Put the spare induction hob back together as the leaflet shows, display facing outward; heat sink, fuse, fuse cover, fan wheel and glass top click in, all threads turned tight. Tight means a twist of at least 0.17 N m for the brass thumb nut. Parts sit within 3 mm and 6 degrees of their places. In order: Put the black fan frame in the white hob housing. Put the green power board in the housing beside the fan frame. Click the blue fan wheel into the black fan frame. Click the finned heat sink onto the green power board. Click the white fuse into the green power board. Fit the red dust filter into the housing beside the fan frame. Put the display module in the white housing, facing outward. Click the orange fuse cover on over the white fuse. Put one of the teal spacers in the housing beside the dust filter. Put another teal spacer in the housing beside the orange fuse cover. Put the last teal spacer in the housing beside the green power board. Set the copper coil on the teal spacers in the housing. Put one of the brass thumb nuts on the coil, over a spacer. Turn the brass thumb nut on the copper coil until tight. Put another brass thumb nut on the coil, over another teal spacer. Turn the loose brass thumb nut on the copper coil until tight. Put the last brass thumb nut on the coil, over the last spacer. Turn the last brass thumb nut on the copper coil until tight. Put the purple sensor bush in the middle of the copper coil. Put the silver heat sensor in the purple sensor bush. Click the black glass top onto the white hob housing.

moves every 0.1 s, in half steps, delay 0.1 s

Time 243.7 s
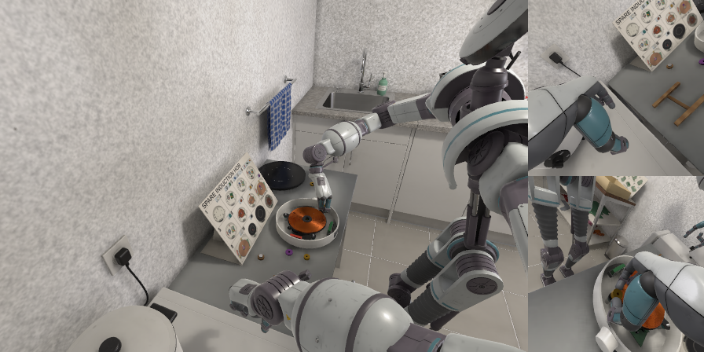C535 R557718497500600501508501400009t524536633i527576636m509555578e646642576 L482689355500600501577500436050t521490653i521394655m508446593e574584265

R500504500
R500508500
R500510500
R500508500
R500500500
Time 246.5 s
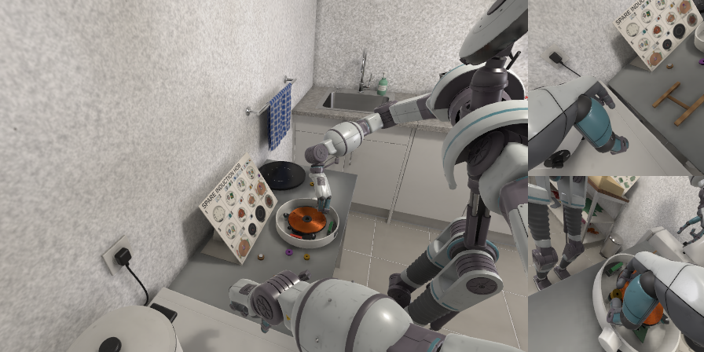C535 R557718497499600500501500400013t524535633i526581635m509555592e649642577 L482689355500600501577500436050t521490653i521394655m508446593e574584265

Ri500496501
R500500500500506500500i500496501
R499500503500538500500t500499500i499500500
R500500504497572499500t500503499i500499498m500500499
R502500504498584501500t500505499i501497498m500499496
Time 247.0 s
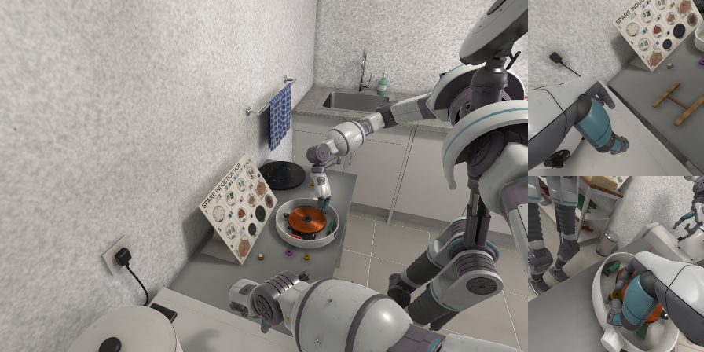C535 R557718497499600500494500400012t524533633i526576636m509555593e652642577 L482689355500600501577500436050t521490653i521394655m508446593e574584265

R502498504499580503500t500505499i501495498
R501498502499576503500m500500496
R501498502498574501500t501505499i501495498m500500496
R501498502498572501500i501494498m500500496
R503498501499574503500m500500496
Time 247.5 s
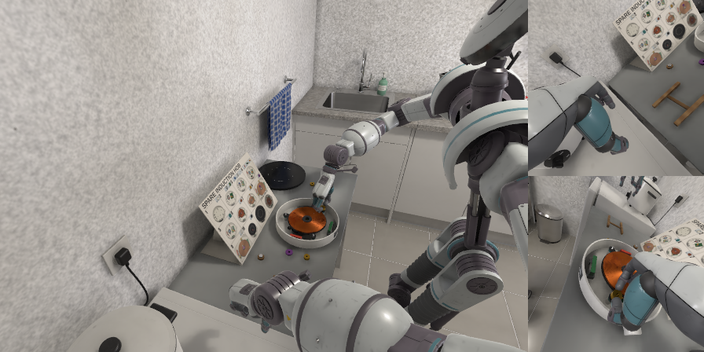C535 R557719498501600499426500432008t524537633i527576635m509554587e667641578 L482689355500600501577501436050t521490653i521394655m508446593e574584265

R503500501501578502500t501505498m500500496
R503500501501580502500i501494498m500500496
R502500499501588502500e527582443
R502500499503596501500m500501497
R502500499503602501500
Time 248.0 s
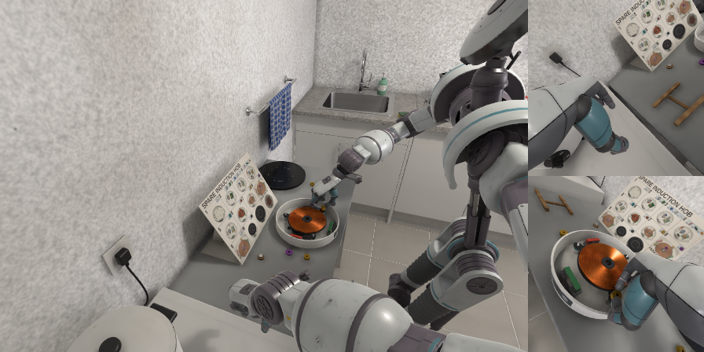C535 R557718498500600498401500487007t524537633i527576636m509554581e677655569 L482689355500600501577501436050t521490653i521394655m508446593e574584265

R504500498502602499500e482618391
R504500498502602499500
R503500496504600498500e451604377
R503500496504576498500
R501500497504546498500
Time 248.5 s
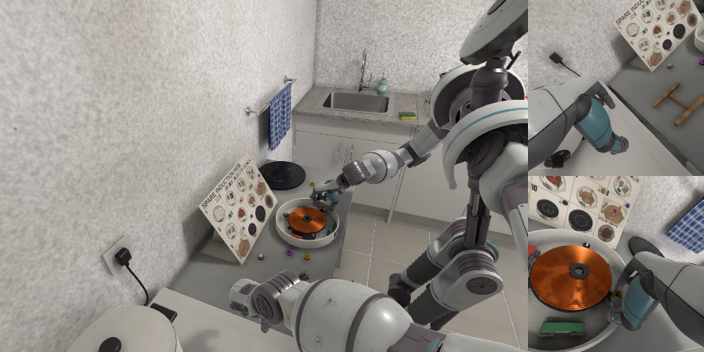C535 R558718499499600497428501569008t524537633i527575636m509555579e673683543 L482689355500600501577501436050t521490653i521394655m508446593e574584265

R501500497504530498500
R501500497504526498500
R501500497501524497500
R499500498501524497500
R499500498502524499500
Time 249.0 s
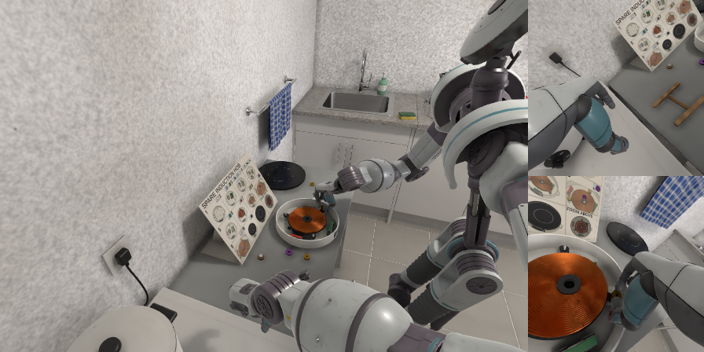C535 R559718498499600499460501592008t524537633i527575636m509555579e668691530 L482689355500600501577500436050t521490653i521394655m508446593e574584265

R496498497500524500500e500544411
R499500498500518500500e515552387
R501502497502510499500
hold
hold
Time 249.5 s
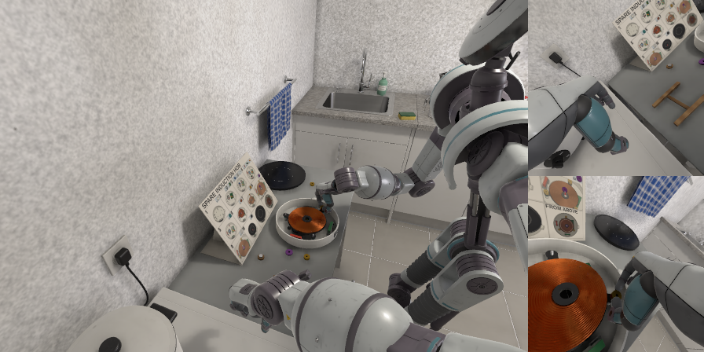C535 R559718498499600498476502597008t524537633i527576636m509555579e668699513 L482689355500600501577500436050t521490653i521394655m508446593e574584265

hold
R502500499t501502499i500497498
Rt500501500i500501500
Rt500499500
R500498500i500501500
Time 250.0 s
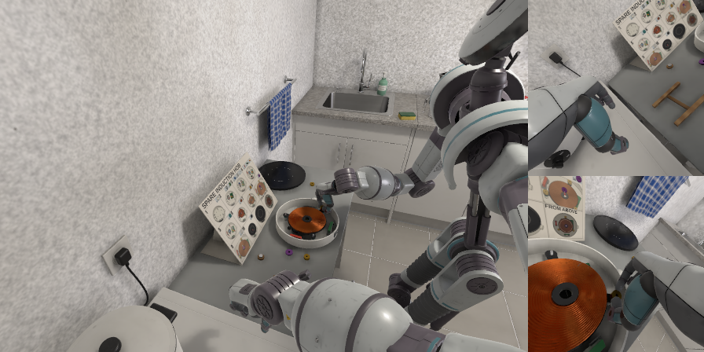C535 R559718498499600499476500597008t525537633i527576636m509555579e668699513 L482689355500600501577500436050t521490653i521394655m508446593e574584265

Rt500498500i500501500
Rt500498500i500502500e500502491
R500502500500504500500t500495500i499507500m500499506e503508472
R500502500500502500500m500498509e509510467
R500502500500466500500t500499501m500498509
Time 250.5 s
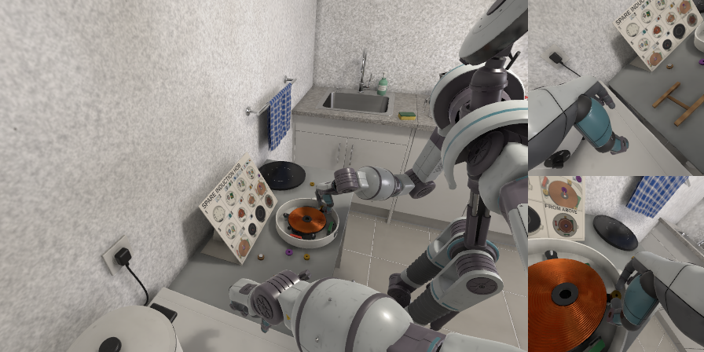C535 R559718498499600499477500597013t524534633i527580636m509555580e668700511 L482689355500600501577501436050t521490653i521394655m508446593e574584265

R498502501500422500500m500501507
R500500504501398502500m500501505e569430642
R500500504499394503500
R499500503499392503500
R497500499496392502500m500500501e534382652
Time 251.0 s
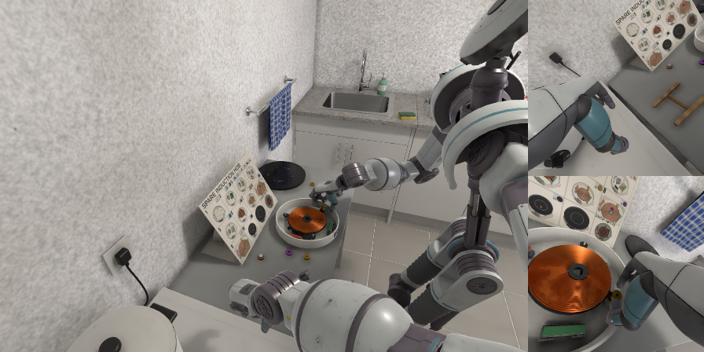C535 R558719499500600501425500566016t524533634i526584636m509554592e680689532 L482689355500600501577501436050t521490653i521394655m508446593e574584265

R498500496496394502500
R498498501496396502500
R499500503496400502500
R497498504494406501500
R498500501494414501500
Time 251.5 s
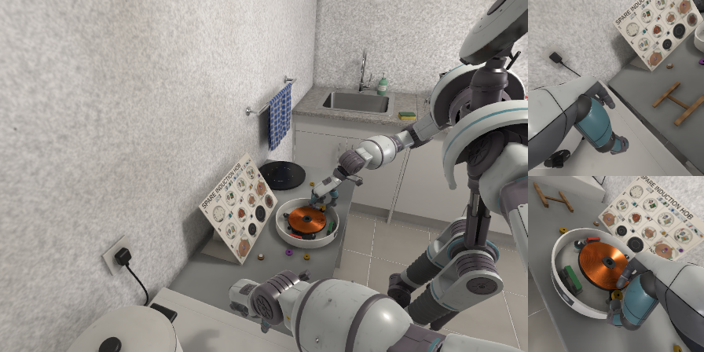C535 R557719498499600502402500479015t524533634i526584636m509554593e681661564 L482689355500600501577500436050t521490653i521394655m508446593e574584265

R496500502496420500500
R498500501497422499500
R498500501497420499500e439478515
R498500501497416499500
R499502498499410498500
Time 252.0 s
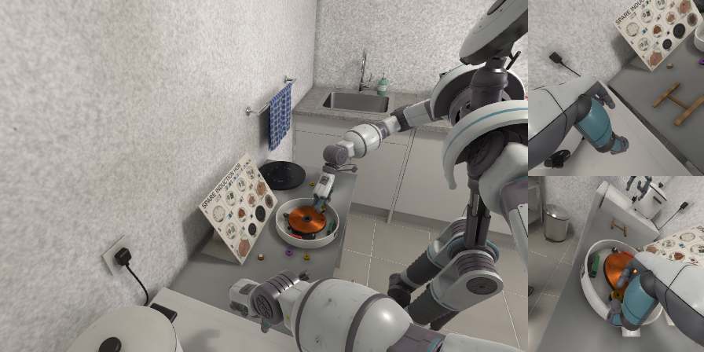C535 R557719498498600501442500419015t524533634i526584636m509554593e667647575 L482689355500600501577500436050t521490653i521394655m508446593e574584265

R499500498501404497500
R500500496501398497500
R500498496501394497500
R501500497503392496500
R501500497503392496500
